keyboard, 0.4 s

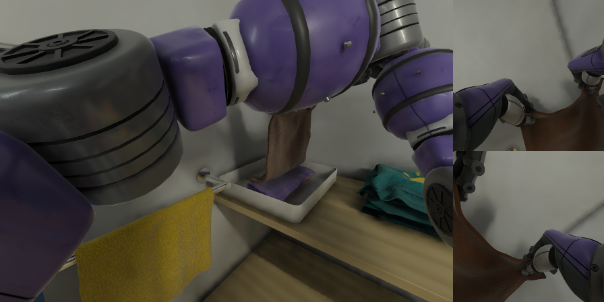R 234 12 578, -5 77 63, -54 -55 63, 0, tips 15 38 127, 25 50 126, 9 51 128, -10 43 56. L 115 12 446, -5 77 64, 54 56 -63, 0, tips 14 -39 126, 24 -52 126, 4 -50 126, -10 -43 56. Base. Head 0 15. Camera 1398, 0 26 97, 100 0 0

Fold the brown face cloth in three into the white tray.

R> d13 f17 s11 k4 l3 L> d13 f17 s12 k4 l3
